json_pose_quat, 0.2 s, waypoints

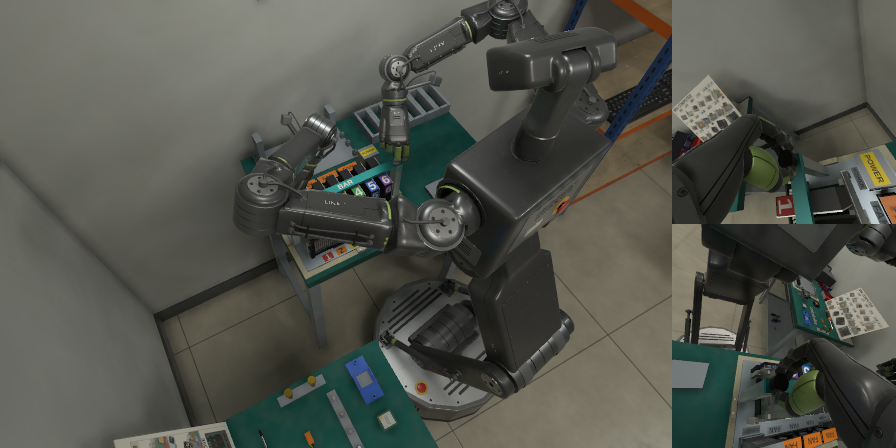R 339 1 168, 0 -1 -100, -80 61 0, 19, tips 14 29 124, 24 63 125, 5 63 125, -10 42 56, -22 42 51. L 402 320 166, 0 -1 -100, 4 -100 1, 18, tips 14 -29 125, 24 -62 125, 6 -62 125, -10 -42 56, -22 -41 51. Base. Camera -205 627 1136, 42 -32 -85, -63 -78 -2
{"right": {"position": [0.339, 0.001, 0.168], "rotation": [0.003, 0.444, -0.896, 0.002], "gripper": 0.019, "thumb": [0.014, 0.029, 0.124], "index": [0.024, 0.063, 0.125], "middle": [0.005, 0.063, 0.125], "ring": [-0.010, 0.042, 0.056], "little": [-0.022, 0.042, 0.051]}, "left": {"position": [0.402, 0.320, 0.166], "rotation": [0.005, 1.000, 0.019, 0.001], "gripper": 0.018, "thumb": [0.014, -0.029, 0.125], "index": [0.024, -0.062, 0.125], "middle": [0.006, -0.062, 0.125], "ring": [-0.010, -0.042, 0.056], "little": [-0.022, -0.041, 0.051]}, "base": [0.000, 0.000, 0.000]}

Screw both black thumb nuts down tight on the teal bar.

{"right": {"position": [0.337, 0.001, 0.169], "rotation": [0.004, 0.235, -0.972, 0.001], "gripper": 0.004, "thumb": [0.019, 0.055, 0.115], "index": [0.022, 0.051, 0.121], "middle": [0.005, 0.051, 0.120], "ring": [-0.011, 0.041, 0.057], "little": [-0.022, 0.042, 0.050]}, "left": {"position": [0.401, 0.320, 0.165], "rotation": [0.005, 0.979, -0.202, 0.004], "gripper": 0.003, "thumb": [0.017, -0.057, 0.114], "index": [0.022, -0.050, 0.121], "middle": [0.005, -0.050, 0.120], "little": [-0.021, -0.040, 0.052]}}
